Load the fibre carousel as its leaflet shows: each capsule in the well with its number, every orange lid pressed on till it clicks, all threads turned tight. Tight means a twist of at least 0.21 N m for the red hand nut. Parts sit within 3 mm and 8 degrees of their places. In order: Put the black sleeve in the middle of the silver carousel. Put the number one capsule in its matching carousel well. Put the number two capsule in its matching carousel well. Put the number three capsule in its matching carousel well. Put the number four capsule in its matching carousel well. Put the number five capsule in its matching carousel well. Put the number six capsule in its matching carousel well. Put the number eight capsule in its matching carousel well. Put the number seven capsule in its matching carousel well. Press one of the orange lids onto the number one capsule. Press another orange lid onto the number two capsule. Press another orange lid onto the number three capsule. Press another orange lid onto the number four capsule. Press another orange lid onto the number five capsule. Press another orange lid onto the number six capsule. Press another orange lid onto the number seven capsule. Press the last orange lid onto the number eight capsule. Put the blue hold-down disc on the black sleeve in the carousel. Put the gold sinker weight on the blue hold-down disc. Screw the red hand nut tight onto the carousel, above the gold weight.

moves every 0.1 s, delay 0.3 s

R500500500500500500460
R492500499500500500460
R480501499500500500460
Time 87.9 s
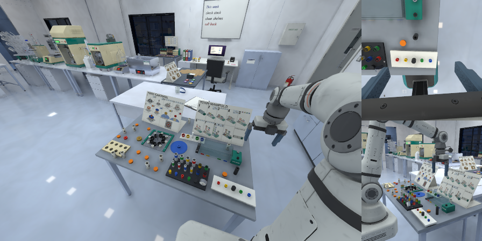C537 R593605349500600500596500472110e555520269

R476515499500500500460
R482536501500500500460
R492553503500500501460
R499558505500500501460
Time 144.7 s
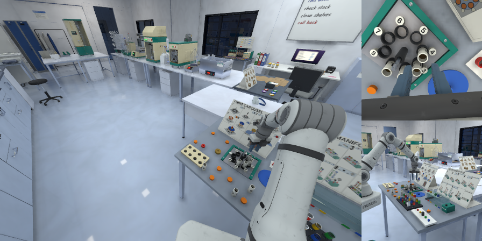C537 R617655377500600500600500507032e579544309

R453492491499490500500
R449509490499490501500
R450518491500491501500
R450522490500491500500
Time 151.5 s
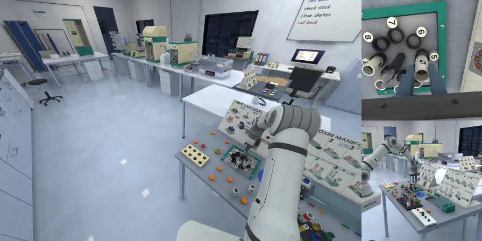C537 R614666386500600499571501571023e581554319

R500509501
R500514501
R500515500
R500513499
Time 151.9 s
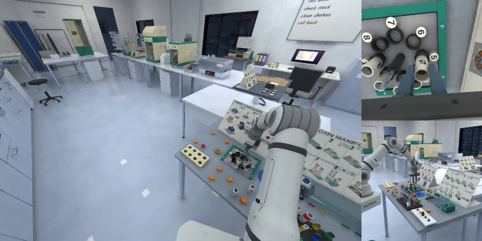C537 R614667387500600500571501571023e581554320

R500509500
R500505500
hold
hold
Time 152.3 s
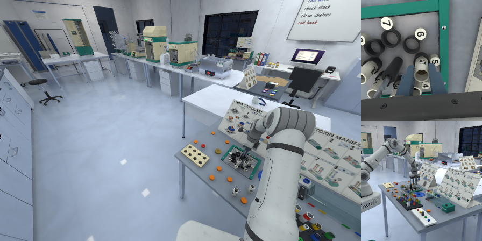C537 R614672387500600500571501571023e582557321

R500500499500500500510
hold
hold
hold
hold
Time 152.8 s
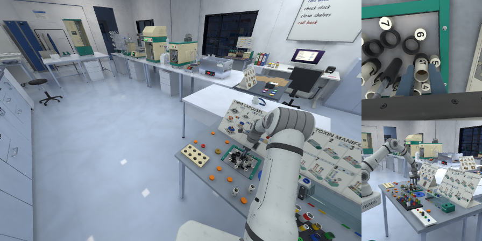C537 R614673387500600500571500571023e582557322

hold
R500485500
R500469500501499500500
R499453500501495500500
R499446498500491500500
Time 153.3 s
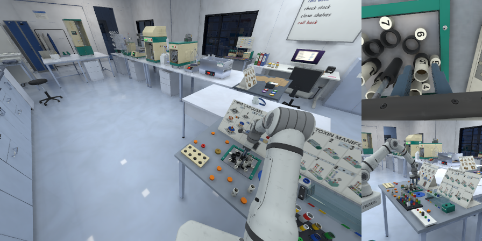C537 R614673386500600499571501571033e582557322

R499442496500489500500
R498443490500489500500
R495448480500490500500
R492459470499490500500
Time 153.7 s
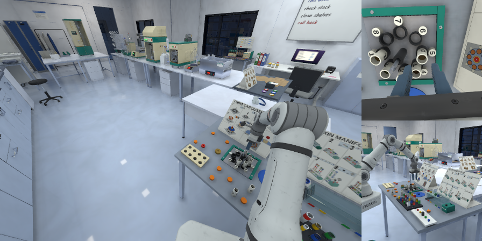C537 R614654386500600500564500576033e579549316

R489484459499489500500
R488509452500489500500
R487525450500489500500
R487528450500490500500
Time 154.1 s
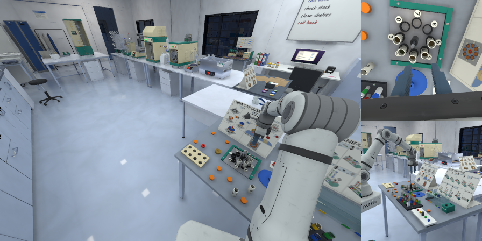C537 R612635377500600500552500585033e574538304

R487529451499490500500
R487529451499489500500
R487530451500489500500
R487530452500489500500
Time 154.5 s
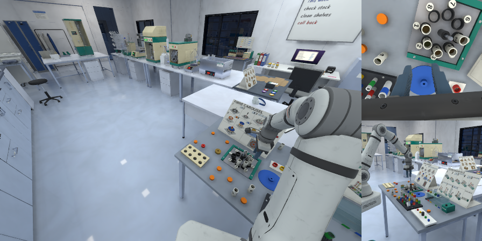C537 R607645357500600501539499592033e570530293

R489529457500490500500
R491529464499492500500
R493526475499494500500
R496521485499495500500
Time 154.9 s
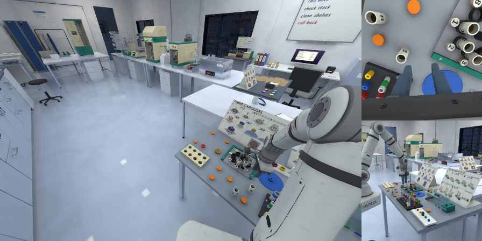C537 R602656339500600501526499597033e569527287

R498512494500497500500
hold
hold
hold
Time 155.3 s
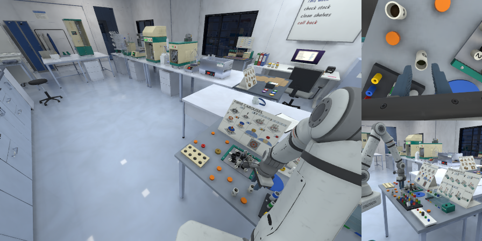C537 R599666328500600500516500599033e572529288

R500509501
R499519501
R499521501
R499515500
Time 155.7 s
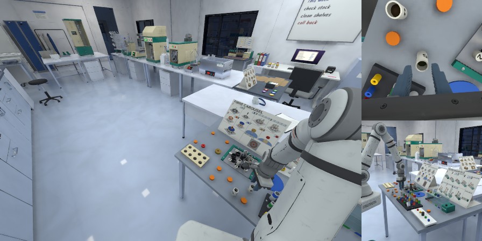C537 R599668328500600500515500599033e572529289

R500507499
hold
hold
R500499500500500500484
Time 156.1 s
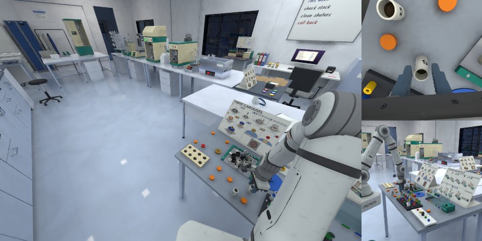C537 R599675328500600500516500599033e576533294

hold
hold
hold
hold
R500500500500500500493
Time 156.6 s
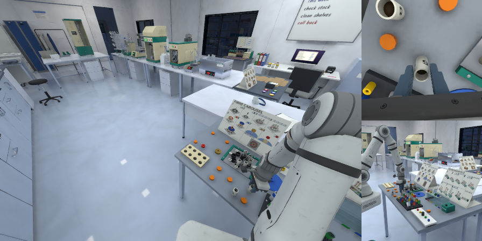C537 R599675328500600500516500599024e576533295

R500500500500500500504
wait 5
R500487505
R501474511500499500500
R502464524500498500500
R504463536500497500500
R505465545
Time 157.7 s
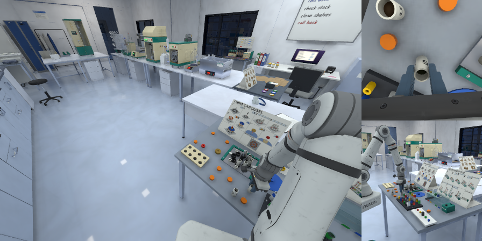C537 R599674328500600500516500599023e575532294

R505467547500498501500
R505468548500497501500
R506468548500497500500
R505468548500497500500
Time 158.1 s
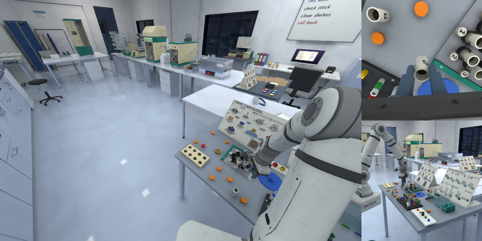C537 R600659342501600500512500599023e570529291

R505468548501498500500
R505469548501498500500
R506474548500497500500
R505494547500497500500
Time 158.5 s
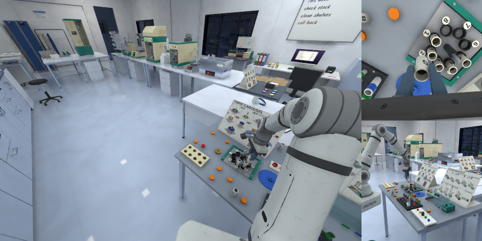C537 R602645361500600499509501600023e569531296

R505517543500497500500
R503539530501498500500
R502550518501498500500
R501553508501498500500
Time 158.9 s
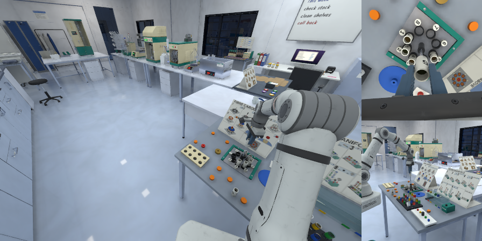C537 R604636381500600499505501600023e571537305

R501548504501498500500
R500537501501498500500
R500525499
R500513499
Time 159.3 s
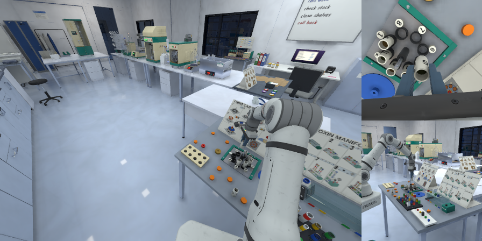C537 R605651390500600500502500600023e574548317

R500505500
hold
hold
hold
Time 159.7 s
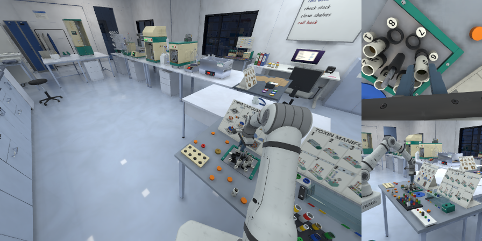C537 R605665390500600500500500600023e576553321

R500505500
R500510500
R500514500
R500514500
R500512500
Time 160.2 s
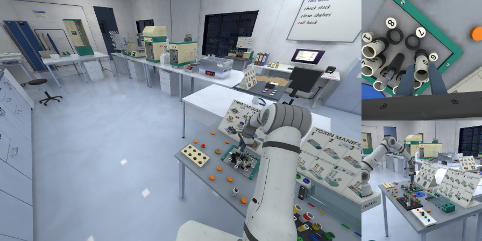C537 R605666390500600500500500600023e576553321

R500510500
R500505500
hold
hold
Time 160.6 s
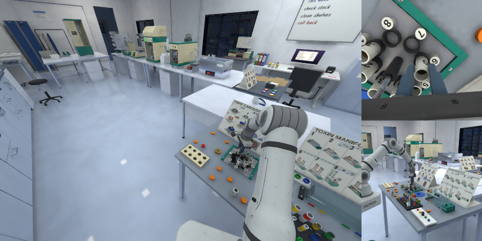C537 R605672390500600500500500600023e577556323

R500500500500500500510
R500500500500500500509
hold
hold
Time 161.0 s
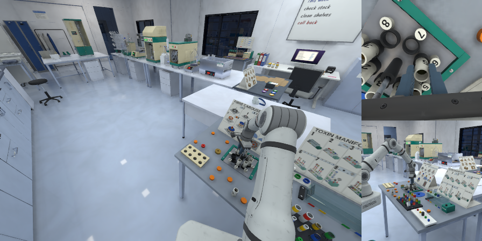C537 R605673390500600500500500600023e577557324

hold
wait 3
R500486500
R500472500500501500503
R500456499500506500500
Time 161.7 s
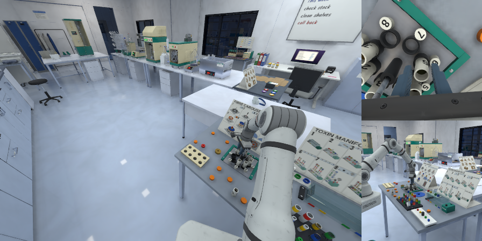C537 R605673390500600500500500600032e577557324

R499450497499511500500
R498446495500514500500
R495447491500514500500
R493449485500514500500
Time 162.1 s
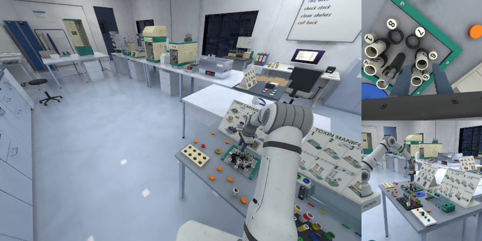C537 R605661390500600500505500600035e576552320

R490452479499514500500
R486462469499514500500
R481475460500514500500
R479491454500514500500
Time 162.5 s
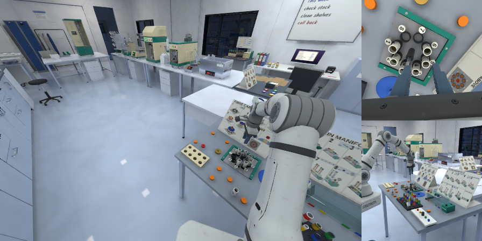C537 R603639386500600501525499597035e572542310

R478504452499514500500
R479516454499514500500
R479523455499514500500
R480526456500514500500
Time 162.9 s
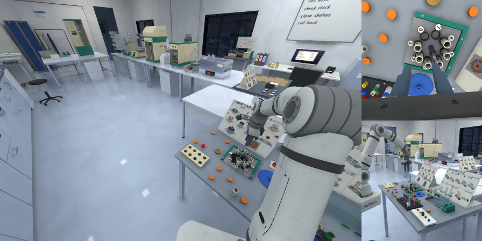C537 R596631369500600501544499590035e565530296

R480527457500514501500
R481528458500514501500
R481530459499514500500
R482531460499514500500
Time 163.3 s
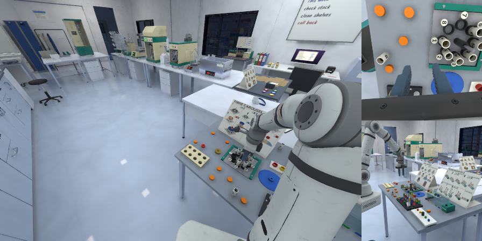C537 R587641351501600501561499579035e560525285

R482532461500514500500
R484532465500513500500
R487531471500512500500
R491527481499509500500
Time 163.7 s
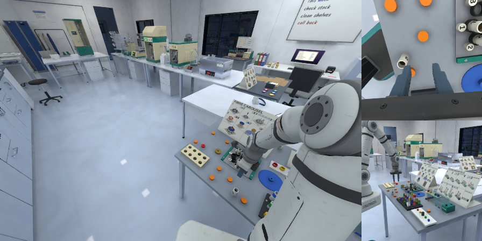C537 R580653334500600500576500566035e558523280

R495521490500506500500
R498511496500503500500
hold
R500500500
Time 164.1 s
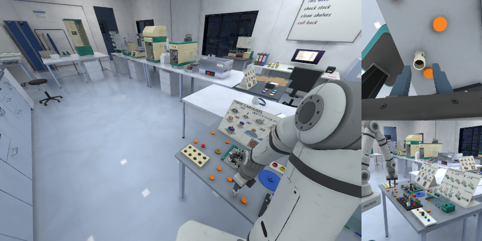C537 R575665324500600500585500553035e559524284

hold
R500502500
R500510500
R499518500
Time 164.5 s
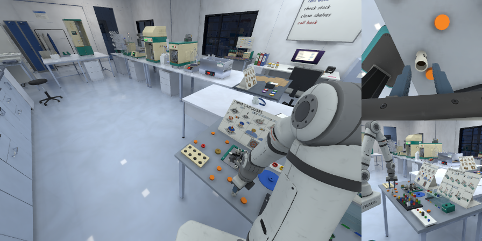C537 R575667323500600500586500552035e560525286

R499520500
R500515500
R500508499
hold
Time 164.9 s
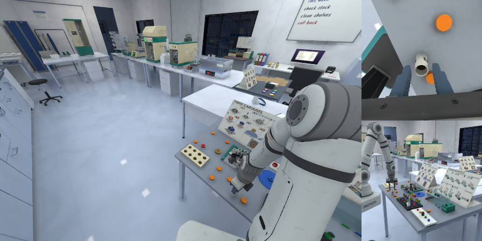C537 R575671324500600500586500552035e562527290

hold
R500499500500500500482
hold
hold
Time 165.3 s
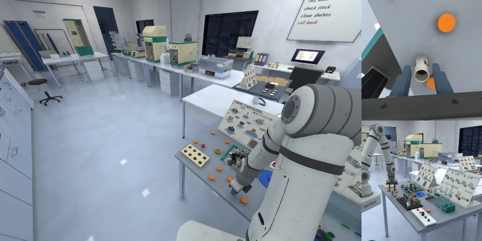C537 R574675323500600500586500552035e563529295

hold
hold
hold
R502489504500502500493
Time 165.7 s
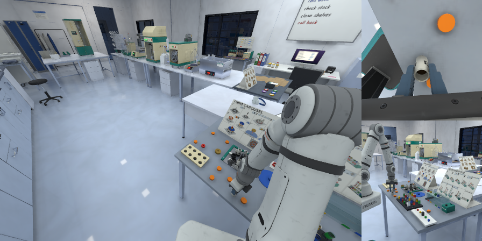C537 R575675323500600500586500552023e563529294

R504477511500504500504
R507469522500507500500
R510469532500509500500
R513470539500510500500
R514471541500510500500
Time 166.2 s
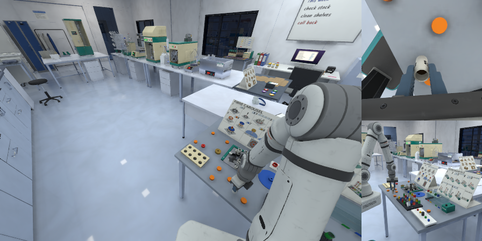C537 R576669326500600500587500549023e562527291

R514472542500510500500
R515474543500509500500
R515476543500509500500
R515479544500510500500
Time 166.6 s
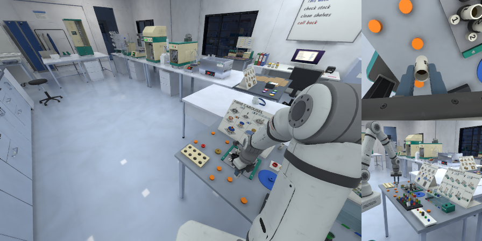C537 R581657342500600500593500536023e560526288

R515485546500510500500
R516495547501510500500
R514513542501510500500
R511528534501510500500
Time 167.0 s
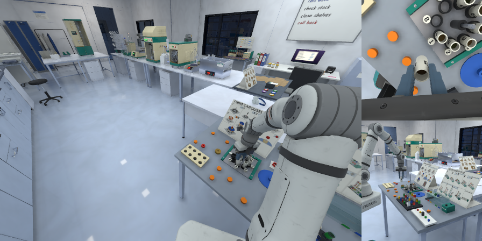C537 R586648357500600500597500525023e562528293

R507538522500509500500
R504539512500508500500
R502532504501506499500
R501523501501504499500
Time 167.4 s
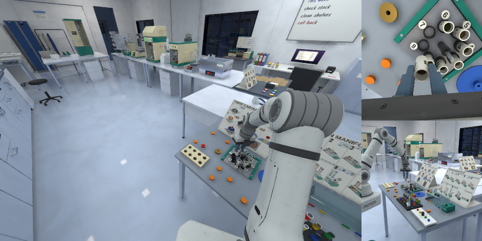C537 R592653376500600500600500509023e566537306

R500512500
R500504500500501500500
hold
hold
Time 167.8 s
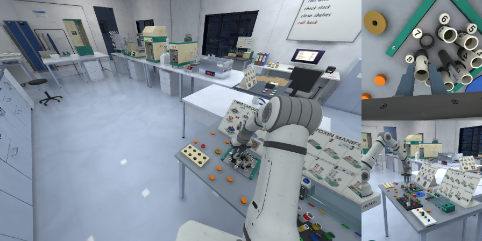C537 R593666378500600500600500501023e569544314

hold
hold
R499504499
R499509498
R499514498
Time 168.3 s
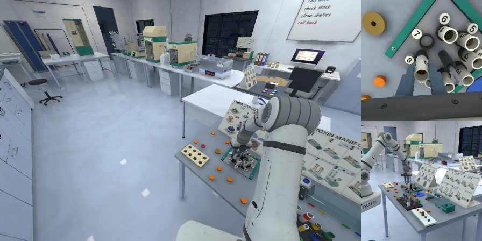C537 R593666378500600500600500500023e570544314

R500514499
R500513500
R500510500
R500505500
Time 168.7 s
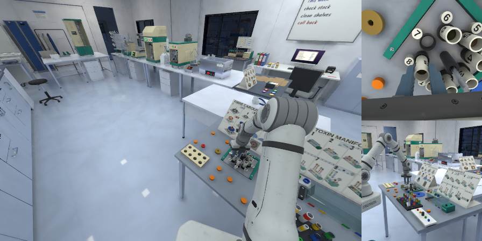C537 R592670377500600500600500501023e570545316

hold
hold
R500500500500500500510
R500500500500500500509
